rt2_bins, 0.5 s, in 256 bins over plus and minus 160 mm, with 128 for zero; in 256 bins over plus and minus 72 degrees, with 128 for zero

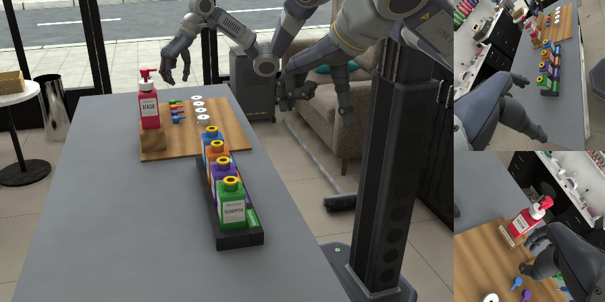R 500 -278 195, 0 0 -100, 94 35 0, 32, tips 15 23 125, 24 70 125, 6 70 125, -10 40 66, -21 39 59. L 381 447 351, 0 0 -100, -48 87 0, 96, tips 15 12 123, 23 -106 124, 6 -106 125, -10 -40 66, -21 -39 60. Base. Camera 683 1043 627, -22 -86 -46, -96 26 -3

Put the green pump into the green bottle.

0 169 51 131 128 128 99 170 128 128 128 128 128 128 128 128 128 128 128 128 128 128 128 128 128 128 128 128 128 0 128 128 128 128 128 128 128 128 128 128 128 128 128 128 128 128 128 128
